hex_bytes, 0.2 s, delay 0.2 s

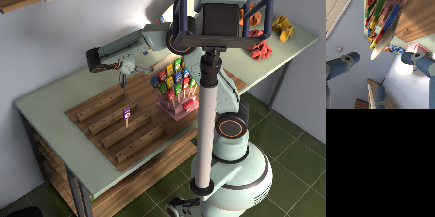R -24 914 1119, 68 48 56, -65 2 76, 73, tips 0 -45 146, 38 22 147, -38 22 147. Base. Camera 1242, 4 73 69, 100 -6 0

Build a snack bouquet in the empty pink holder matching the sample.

7DA8017C67FB8348047A6800800800800800800800800800800800800
